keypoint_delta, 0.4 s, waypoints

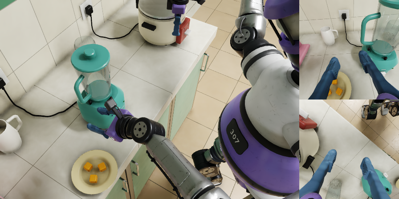R 112 676 869, 0 100 0, -14 0 -99, 56. L -160 693 434, -76 45 47, 44 -18 88, 44. Camera 948, 0 80 59, 100 0 0

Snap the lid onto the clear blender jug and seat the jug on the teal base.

R500500500 L501499498500502500500501500
